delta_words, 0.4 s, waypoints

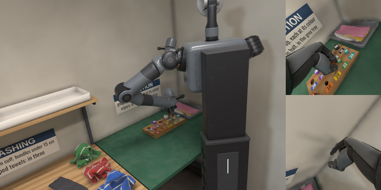R 173 317 1644, -3 92 39, 18 -37 91, 11, tips 17 27 124, 25 66 125, 6 43 74, -13 40 67. L 127 661 1345, 12 99 2, 22 -1 -98, 7, tips 17 -33 123, 24 -53 124, 6 -60 124, -14 -43 56. Base. Camera 770, -4 34 94, 99 13 0

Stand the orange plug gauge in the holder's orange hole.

R right 0 open 1t500500500i500500500m500500500r500500500 L left 70 down 6 near 35 tipaway 0 close 7t501485495i499506498m500511495r500500500 B500500500
